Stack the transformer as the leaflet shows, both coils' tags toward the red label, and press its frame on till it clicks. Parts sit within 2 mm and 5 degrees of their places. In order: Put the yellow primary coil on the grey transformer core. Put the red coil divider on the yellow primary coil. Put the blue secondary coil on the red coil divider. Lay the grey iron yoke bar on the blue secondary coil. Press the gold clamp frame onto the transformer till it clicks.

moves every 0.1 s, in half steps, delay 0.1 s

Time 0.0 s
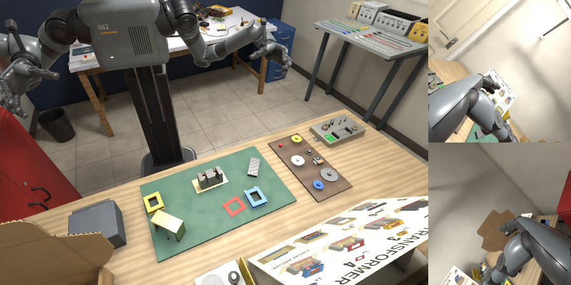C546 R386578371586514450448519416096t517487622i529606624m506607625r482607621e300616462 L543593436443499418418504557096t517513622i529394624m506393625r482393621e481632535

hold
R500494500 L500494500
R500482500e500482500 L500480500e500482500
R500466500e500464502 L500464500e500464500
R500454500e500456498 L500454500e502456500
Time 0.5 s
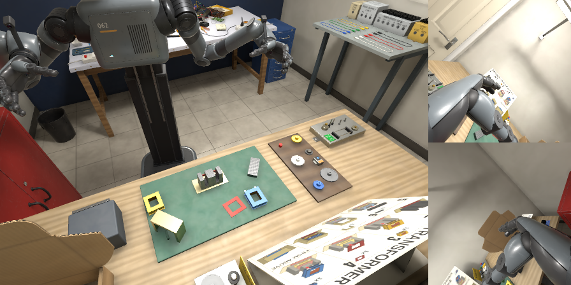C546 R386573371586514450449519416096t517487622i529606624m506607625r482607621e300612462 L543588436443499418418504557096t517513622i529394624m506393625r482393621e482628535

R500450502e499456492 L500450502e504456501
R500454500e499458496 L500456500e502458500
R500458500e500458498 L500458500e500458500
R500464500e501460504 L500464500e498460500
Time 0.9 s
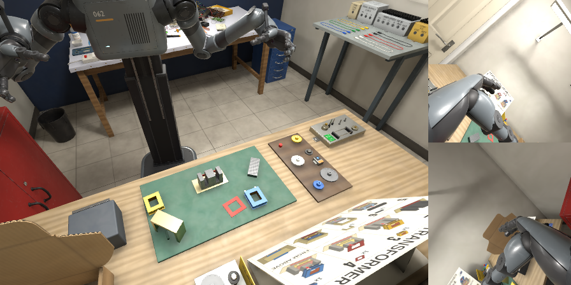C546 R386563371586514450448519416096t517487622i529606624m506607625r482607621e300603461 L544578436443499418418504557096t517513622i529394624m506393625r482393621e482619535

R500476500e502468513 L500476500e492466499
hold
hold
hold
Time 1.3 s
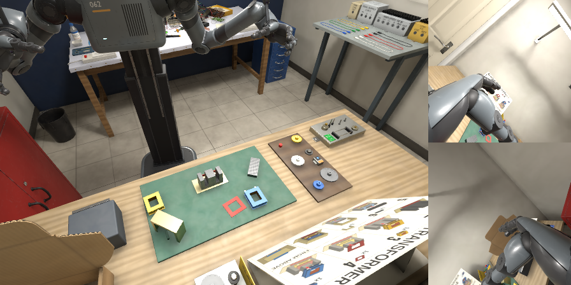C546 R386561371586514450449519416096t517487622i529606624m506607625r482607621e300599463 L543575436443499418418504557096t517513622i529394624m506393625r482393621e481615535

hold
R500498500
B503500500
B515500500
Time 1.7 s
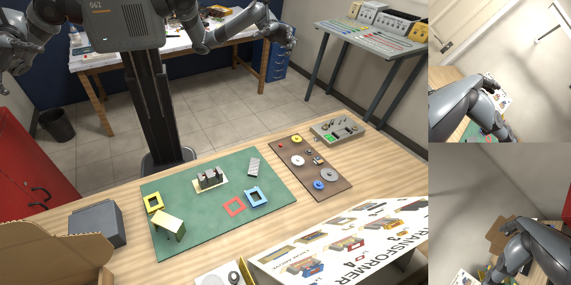C546 R386560371586514450449519416096t517487622i529606624m506607625r482607621e300599462 L544575436443499418418504557096t517513622i529394624m506393625r482393621e481615534

B530500500
B543500500
B550500500
B550500499
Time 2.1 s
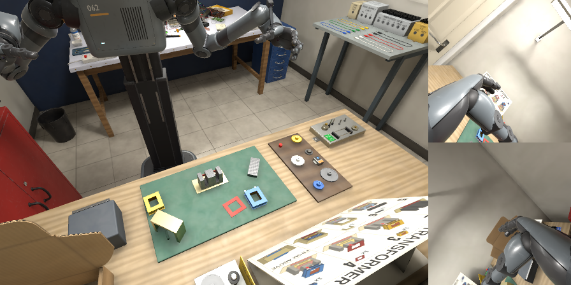C546 R389560354586514450448519417096t517487622i529606624m506607625r482607621e303599445 L547575419443499418418504557096t517513622i529394624m506393625r482393621e485615518

B542500499
B528500500
B512500500
hold
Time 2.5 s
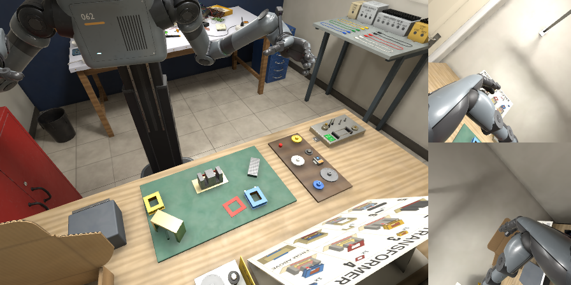C546 R391561340586514450448520417096t517487622i529606623m506607625r482607621e305599433 L549576405442500418418504558096t517513622i529394623m506393625r482393621e487615505

hold
hold
hold
hold
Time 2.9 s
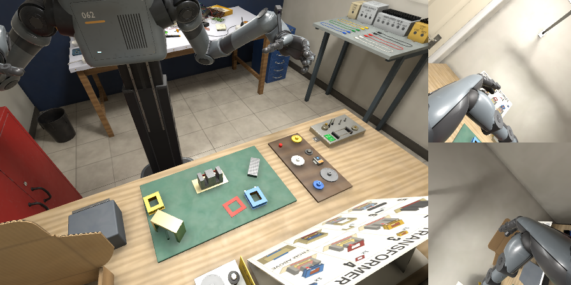C546 R391560342586514450448519417096t517487622i529606623m506607625r482607621e305599433 L549575407442499418418504557096t517513622i529394624m506393625r482393621e487615505

hold
hold
hold
hold
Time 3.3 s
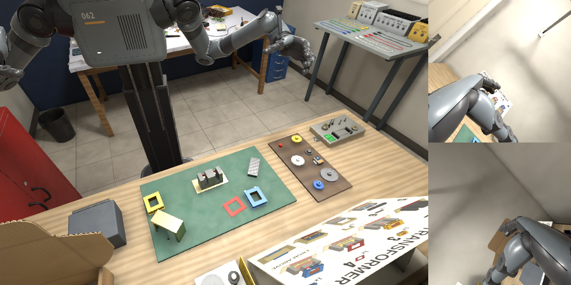C546 R391560342586514450448519417096t517487622i529606623m506607625r482607621e305599433 L549575407442499418418504558096t517513622i529394623m506393625r482393621e487615505

L499500496502506498500
L497498493505514497500
L494498491507520495500
L490498488510526492500
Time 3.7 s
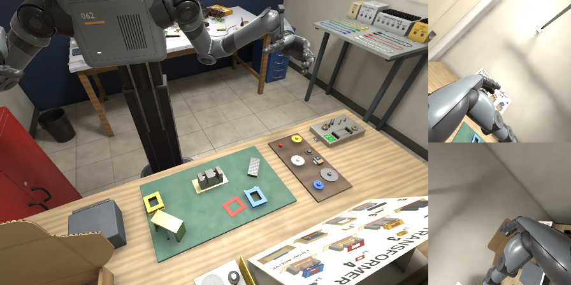C546 R391560342586514450448519417096t517487622i529606623m506607625r482607621e305599433 L548575405435503424424504565096t517513622i529394623m506393625r482393621e492614505

L483502483510532490500
L477506480510534490500
L474508475510534490500
L472508475510534488500
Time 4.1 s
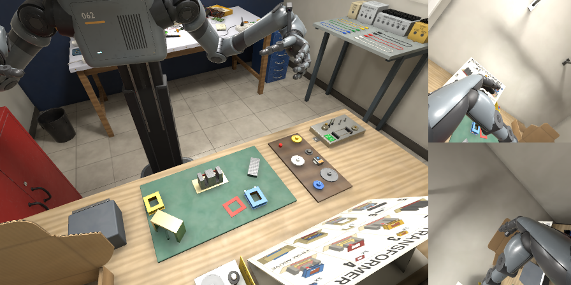C546 R391560342586514450448519417096t517487622i529606623m506607625r482607621e305599433 L542577402419514443443503582096t517513622i529394623m506393625r482393621e504611501

L470510474508534487500
L470512474507534485500
L468512472505534485500
L467512470505534485500
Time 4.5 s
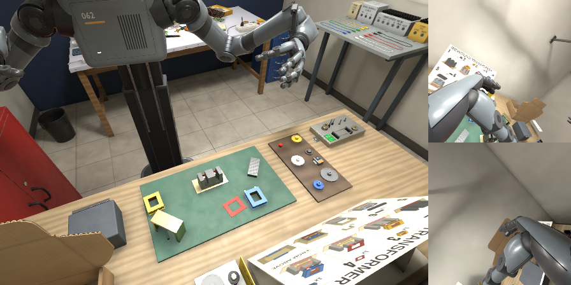C546 R391560342586514450448519417096t517487622i529606623m506607625r482607621e305599433 L535580397409525466466504594096t517513622i529394623m506393625r482393621e514607495

L465514469505534485500
L465514471505534485500
L465514471502534486500
L465514471502534486500
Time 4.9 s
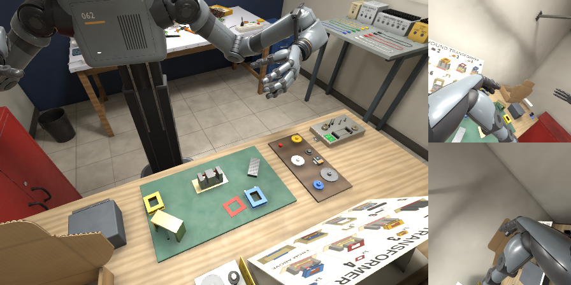C546 R391560342586514450448519417096t517487622i529606623m506607625r482607621e305599433 L527583392407536492492503600096t517513622i529394623m506393625r482393621e522604486

L463514471501534484500
L463516471499534484500
L461516471499534484500
L461514471497532485500
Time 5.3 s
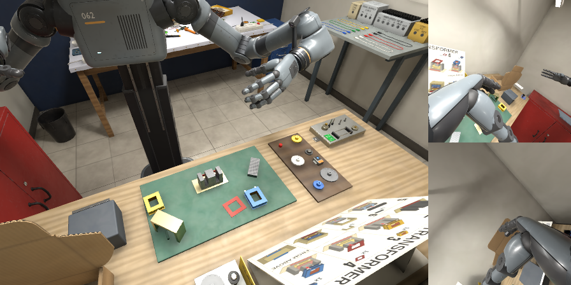C546 R391560342586514450448519417096t517487622i529606623m506607625r482607621e305599433 L519587386413547516519503598096t517513622i529394623m506393625r482393621e528601476

L461516471497532485500
L459516470495534485500
L459516470495534485500
L459516470492534486500
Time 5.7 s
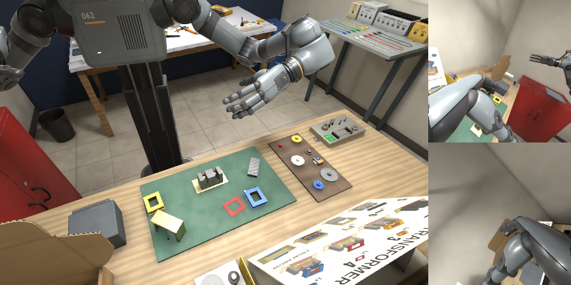C546 R391560342586514450448519417096t517487622i529606623m506607625r482607621e305599433 L511591380426557535544502590096t517513622i529394623m506393625r482393621e532598463

L458516472492534486500e517472452
L458516472492532486500e518468456
L458518472490532488500e511474451
L458518474488534490500e507474448
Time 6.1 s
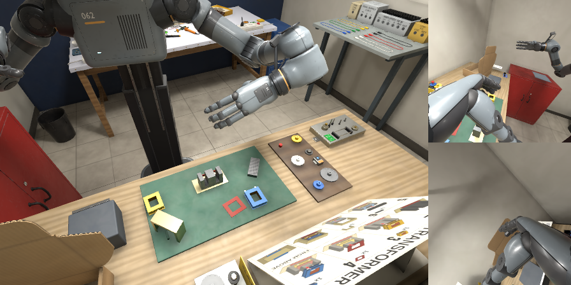C546 R391560342586514450448519417096t517487622i529606623m506607625r482607621e305599433 L502595375443566549566502575096t517513622i529394623m506393625r482393621e534593452

L458516474488534490500e505472448
L456516472488532488500e503472448
L458518474488532490500e497476447
L458518476487534492500e493476446
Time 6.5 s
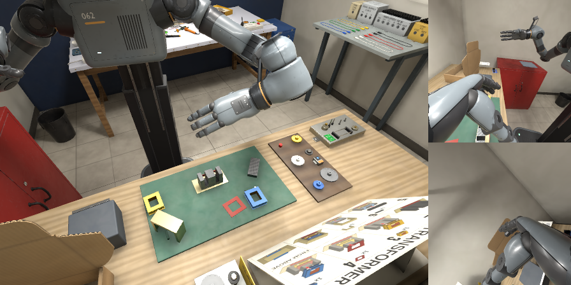C546 R391560342586514450448519417096t517487622i529606623m506607625r482607621e305599433 L494599369462574555584502555096t517513622i529394623m506393625r482393621e535587440

L458518476487534494500e487484447
L458518474485534493500e483486446
L458518474485532493500e483484450
L458518476485532495500e484478452
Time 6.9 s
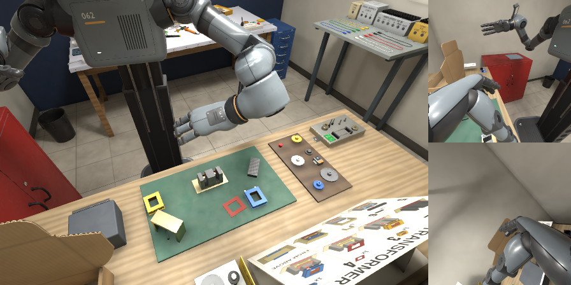C546 R391560342586514450448519417096t517487622i529606623m506607625r482607621e305598433 L486604364481581555595501531096t517513622i529394623m506393625r482393621e531583428

L457518478484534497500e482480452
L459518478484534497500e476488453
L460518476484534497500e474484455
L461518477484532497500e473484457
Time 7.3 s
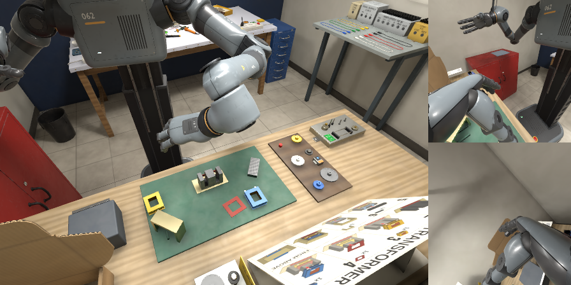C546 R391560342586514450448519417096t517487622i529606623m506607625r482607621e305599433 L477608358496587549600502505096t517513622i529394623m506393625r482393621e526579418

L461518479484534499500e471488460
L461518479484534501500e472484462
L461518479483534503500e470486464
L463520479483534503500e467494468
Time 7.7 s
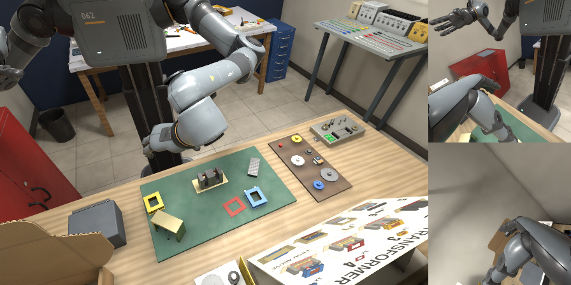C546 R391560342586514450448519417096t517487622i529606623m506607625r482607621e305598433 L469612353507592538598501479096t517513622i529394623m506393625r482393621e519576409

L463518479485534503500e469484468
L463518479485534505500e469484470
L463518479484534507500e465494471
L465520481484534507500e464500475
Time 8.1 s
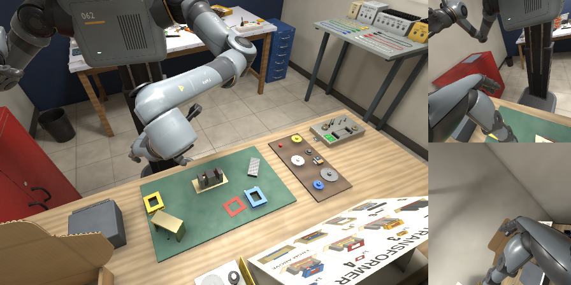C546 R391560342586514450448519417096t517487622i529606623m506607625r482607621e305599433 L461617348511596524589501454096t517513622i529394623m506393625r482393621e511574402

L467518482487532506500e468486476
L469518482486534508500e466484474
L471518483486534510500e465494478
L471518483488534510500
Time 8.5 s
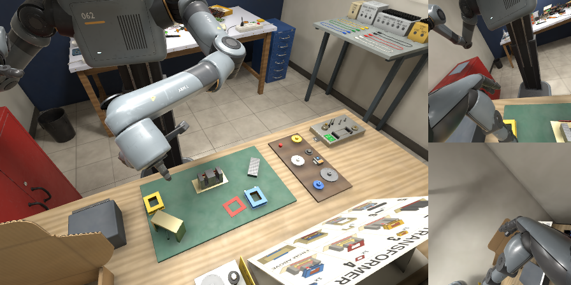C546 R391560342586514450448519417096t517487622i529606623m506607625r482607621e305599433 L454621344510599512574501433096t517513622i529394623m506393625r482393621e504572397

L473518483488532510500
L476516486490532510500
L482512489492528511500
L485510493492524509500e483490491
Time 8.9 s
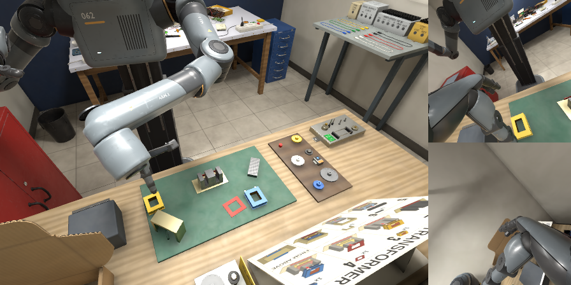C546 R391560342586514450448519417096t517487622i529606623m506607625r482607621e305599433 L448625340504600504556501417096t517513622i529394623m506393625r482393621e496573394

L492508497495518505500e491484492
L496506497497512504500e496486497
L498504498497508504500
hold
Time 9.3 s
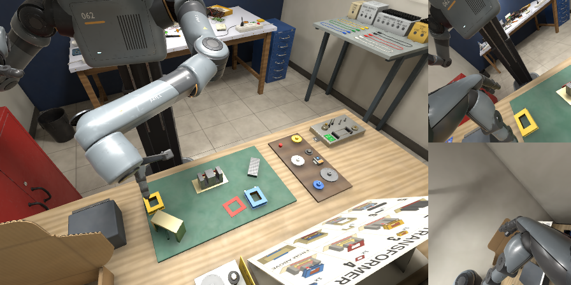C546 R391560342586514450448519417096t517487622i529606623m506607625r482607621e305599433 L447626339500600500546500411096t517513622i529394623m506393625r482393621e495570392

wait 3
Lr501508501
Lr503537497
Lr505563472
Lr504557453
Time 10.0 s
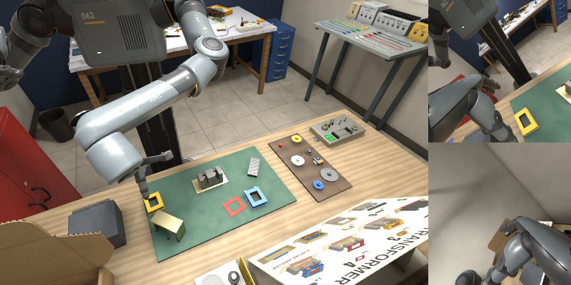C546 R391560342586514450448519417096t517487622i529606623m506607625r482607621e305599433 L447626339500600500546500411096t517513622i529394623m506393625r484416621e495570392

Lr502530451
Lr500507470
Lr500499489
Lr500500496
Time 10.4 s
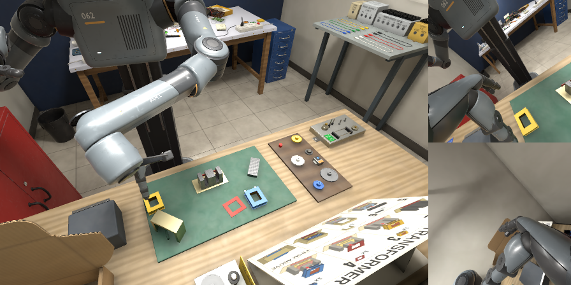C546 R391560342586514450448519417096t517487622i529606623m506607625r482607621e305599433 L447626339500600500546500411096t517513622i529394623m506393625r487460569e495570392

L504508501t500495501i499505501m500506500
L508522499t500489502i499511501m500511500
L511536496500502500500t500487502i499511501m500512500
L511546496i499508500m500506500
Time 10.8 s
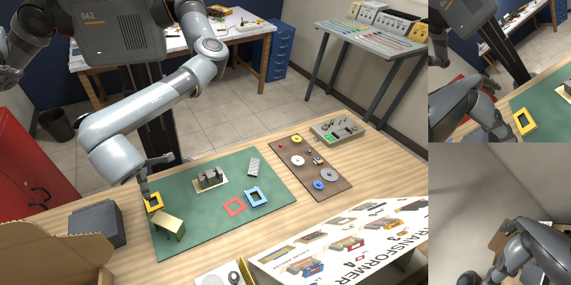C546 R391560342586514450448519417096t517487622i529606623m506607625r482607621e305599433 L448629339500600500546500411089t517507623i528402625m506401625r487460567e494572393

L511544496t500493502i500502501m500502500r500500499
L507534497t500506500i500501500m500502500r500499500
L502522500t500502499i500503500m500504500
L502514500t500498498i500502499m500504500
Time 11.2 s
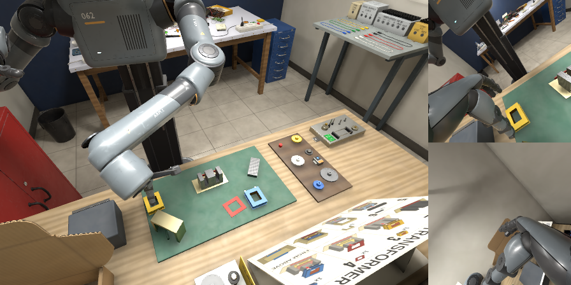C546 R391560342586514450448519417096t517487622i529606623m506607625r482607621e305599433 L450638338500600501545500411079t517502625i528407625m506405625r487460567e492575393

L502508500t500496501i500501500m500504500
Lt500481501i499510500m500512499r500500497
Lt500500499i500501500m500501500r500501500
Lt500504498m500498500
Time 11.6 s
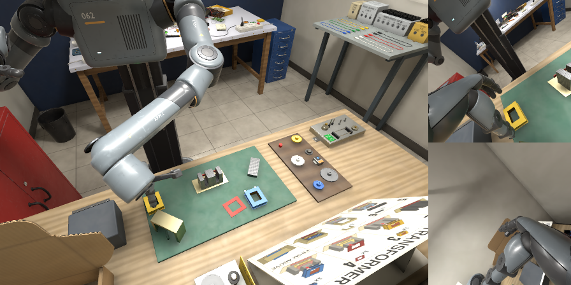C546 R391560342586514450448519417096t517487622i529606623m506607625r482607621e305599433 L450639338500600500545500411062t517492626i527413625m506414624r487459566e491575393

Lt500509498
Lt500503499
Li500499500
hold
hold
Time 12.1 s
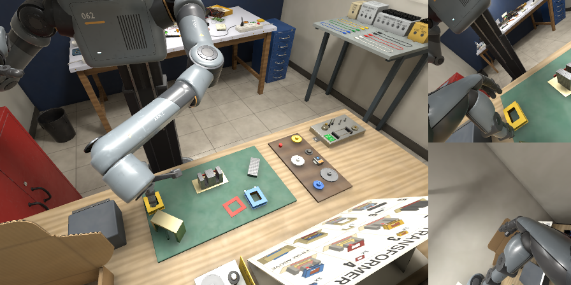C546 R391560342586514450448519417096t517487622i529606623m506607625r482607621e305599433 L450639338500600500545500411072t517498624i528410625m506410624r487460567e491575393

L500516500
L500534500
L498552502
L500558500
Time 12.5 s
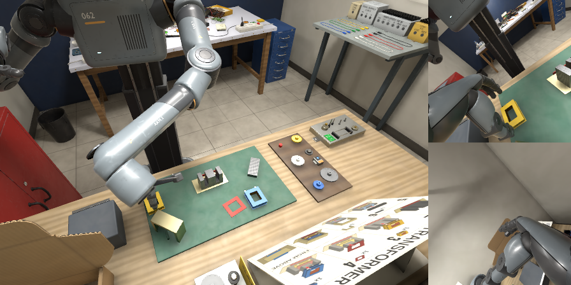C546 R391560342586514450448519417096t517487622i529606623m506607625r482607621e305599433 L450646338500600500545500411072t517498624i528409625m506409624r487460567e488578393

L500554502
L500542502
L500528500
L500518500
